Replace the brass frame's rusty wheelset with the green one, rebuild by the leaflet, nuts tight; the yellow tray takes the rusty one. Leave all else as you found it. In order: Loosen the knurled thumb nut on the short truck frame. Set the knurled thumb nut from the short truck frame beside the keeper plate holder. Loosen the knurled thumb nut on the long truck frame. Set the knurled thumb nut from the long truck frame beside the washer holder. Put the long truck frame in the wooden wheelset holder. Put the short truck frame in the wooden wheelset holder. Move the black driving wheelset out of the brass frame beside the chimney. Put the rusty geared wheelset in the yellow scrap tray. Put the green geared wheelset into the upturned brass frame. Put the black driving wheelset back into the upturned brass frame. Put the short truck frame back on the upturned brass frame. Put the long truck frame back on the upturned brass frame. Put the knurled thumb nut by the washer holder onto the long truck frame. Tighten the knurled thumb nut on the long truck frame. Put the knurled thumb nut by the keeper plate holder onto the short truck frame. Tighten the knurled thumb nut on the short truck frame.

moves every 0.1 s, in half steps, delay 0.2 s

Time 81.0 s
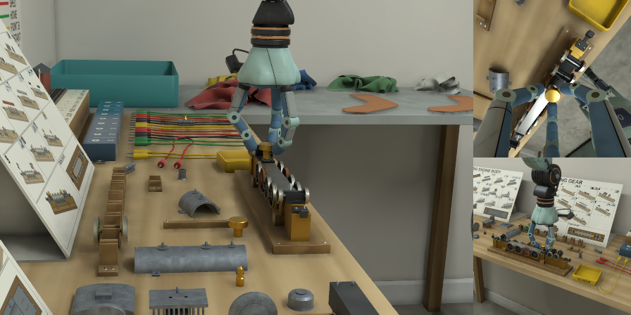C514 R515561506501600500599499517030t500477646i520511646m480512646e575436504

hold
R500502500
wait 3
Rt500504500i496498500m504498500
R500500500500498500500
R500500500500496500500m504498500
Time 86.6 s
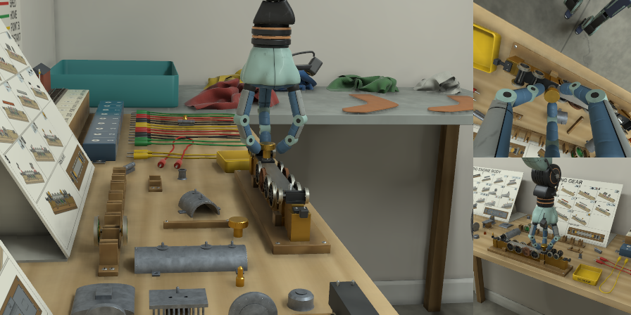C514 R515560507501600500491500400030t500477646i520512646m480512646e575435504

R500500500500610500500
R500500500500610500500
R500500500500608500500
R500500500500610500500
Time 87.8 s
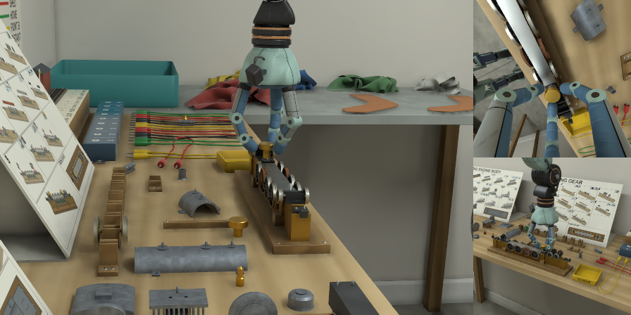C514 R515561507500600500448500585030t500477646i520512647m480512646e576435504

R500500500500610500500
R500500500500612500500
R500500500500608500500
R500500500500610500500
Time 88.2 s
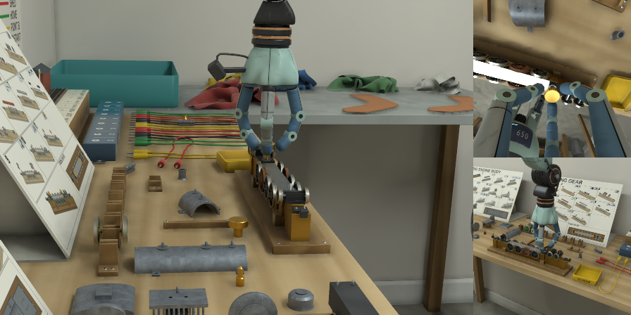C514 R515561507500600500528500596030t500477646i520512647m480512646e576435504

R500500500500610500500
R500500500501610498500
R500500500501600498500
R500500500500564500500
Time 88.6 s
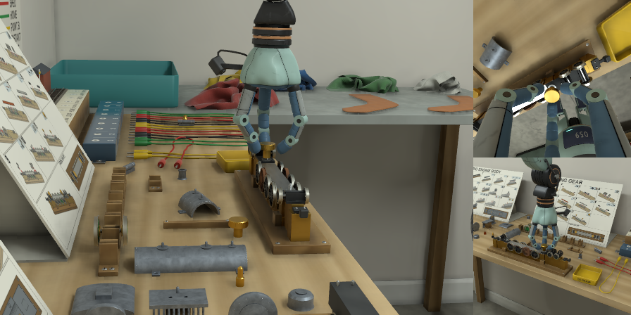C514 R515561507500600500590500544030t500477646i520512647m480512646e576435504

R500500500502522501500
hold
R500500500500500500500
hold
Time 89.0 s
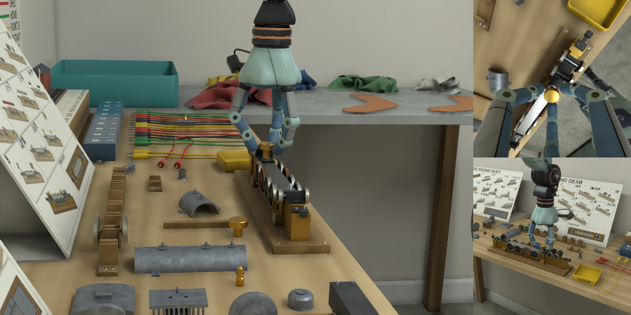C514 R515561507500600501599500517030t500477646i520512647m480512646e576435504

R500500500
Rt500504500i496498500m504498500
R500500500500498500500
Rt500504500i496498500m504498500
R500500500500496500500i496498500m504497500
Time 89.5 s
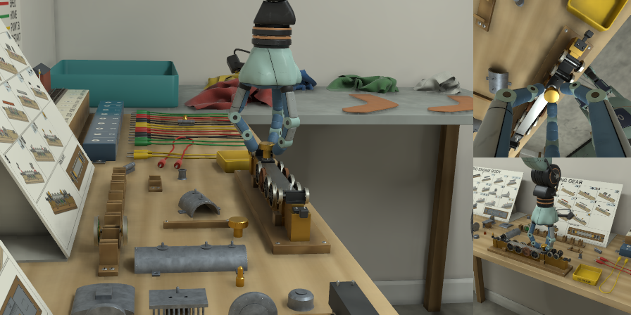C514 R515561507500600500599500517027t500479646i519511647m481511647e576435504

R500500500500488500500t500499500i496498500m504497500
R500500500500450500500t500501499i499499499m501499499
R500500500500412500500t500505498i494496497m506497497
R498500499500396500500t500510497i489493494m511494494
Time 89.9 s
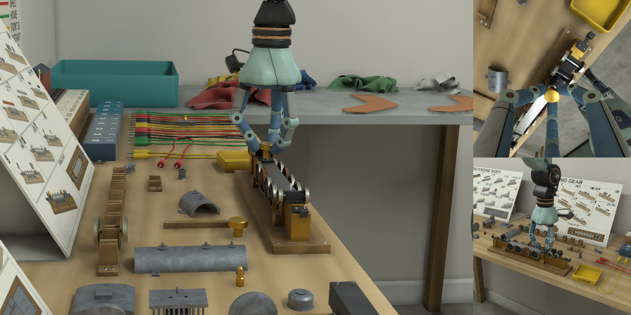C514 R515560507500600500596500527022t500480647i516510647m484509647e576435504

R498500499500392500500t500511496i487492493m514493493
R500500500500390500500
R500500500498390499500i488491493
R500498500498392499500m513493493
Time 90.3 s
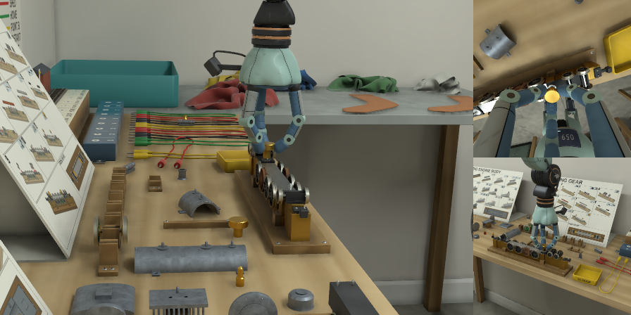C514 R515561507500600500549500587019t500482646i515510646m484508646e576435504

R500498500500390500500
R500500500500392500500
R498500499500388500500
R498498499500388500500
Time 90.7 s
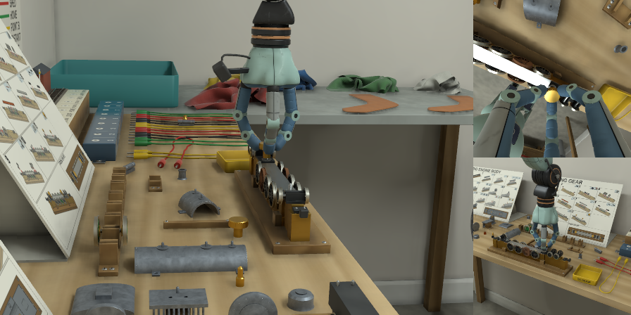C514 R515561507500600500469500595019t500482646i515510646m484508646e575435504

R500498500500388500500
R500500500498390499500
R500500500498392499500
R500498500500390500500
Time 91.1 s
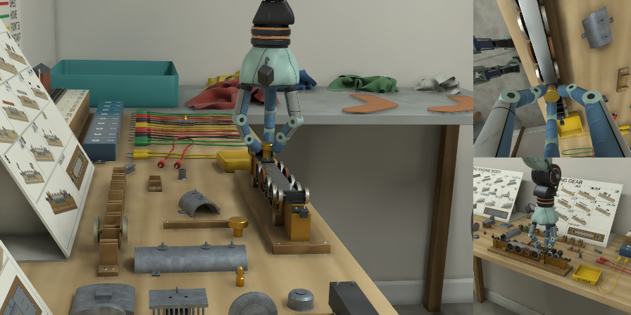C514 R515561507501600500408500540019t500482646i515510646m484508646e575436504

R500498500500388500500
R500498500500388500500i488492493m513494493
R500498500500392500500
R500498500500390500500
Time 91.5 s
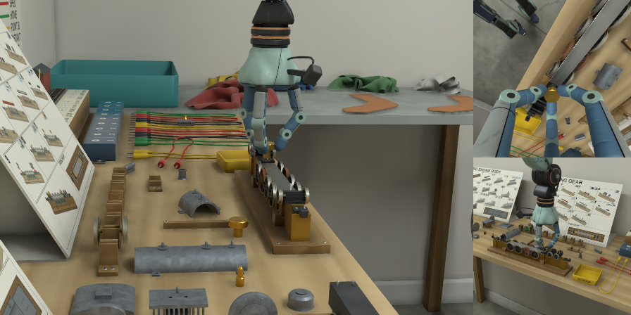C514 R515560507501600500409501459019t500482646i515509646m485508646e575436504

R500498500500388500500
R500498500500390500500
R500498500500390500500
R500498500500390500500
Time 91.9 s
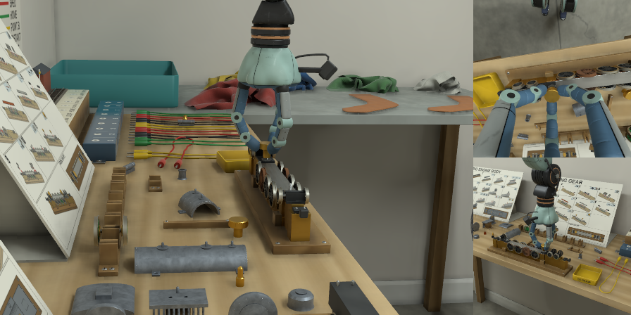C514 R515560507501600501469501405019t500482646i515510646m485508646e575435504

R500496500498390499500
R500496500498392499500
R500494500499390502500
R500494500499388502500
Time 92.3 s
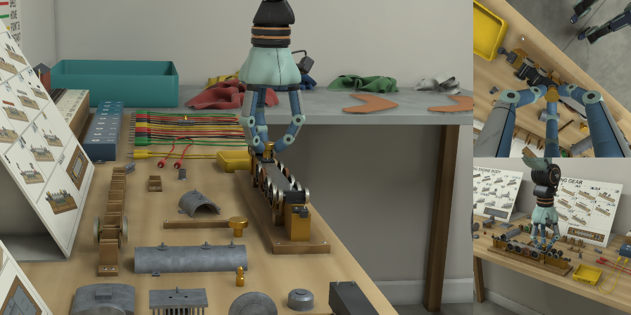C514 R515560507501600500549500413019t500482646i515510646m485508646e575435504

R500496500500396500500
R500500500500436500500
R500500500500478500500
hold
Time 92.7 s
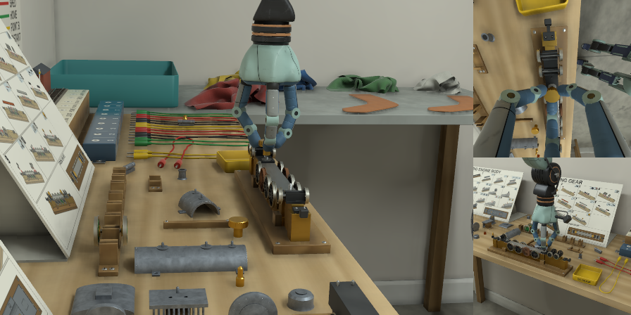C514 R515559507500600500596500471019t500482646i515509646m485509646e576435504

hold
R500486500t500510495i487493493m512494494
R500470500
R494456499500508500500
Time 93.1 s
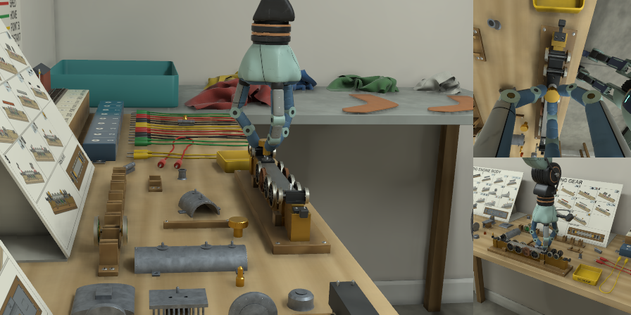C514 R515559507500600500597500475019t500482646i515509646m485509646e577435504

R481452496500518500500
R459466491500538500500
R442488488500556500500
R428500485500570500500
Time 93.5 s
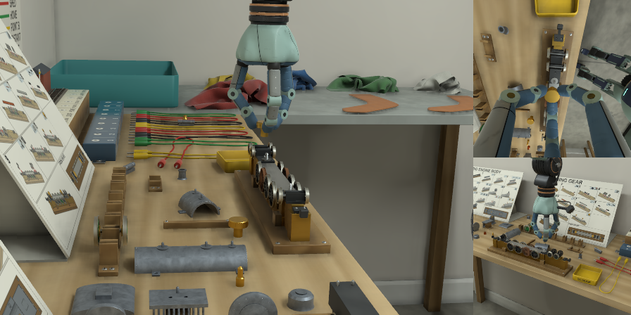C514 R512550506500600500594500465019t500482646i515510646m485509646e579433503

R420500483500576500500
R420500483500580500500
R422502484500580500500
R428510485500570500500
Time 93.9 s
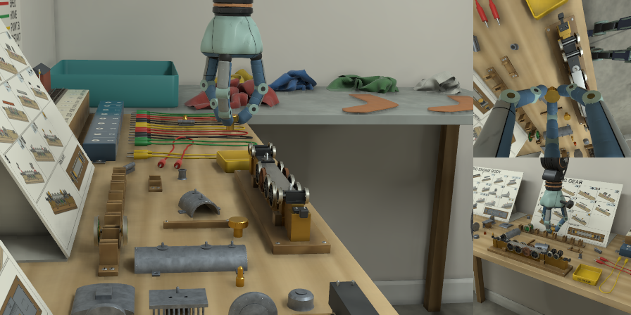C514 R496549503501600500562500422019t500482646i515510646m485509646e567441502

R440522489500558500500
R464548494501536503500i487494493
R486572497501516503500
R498580499
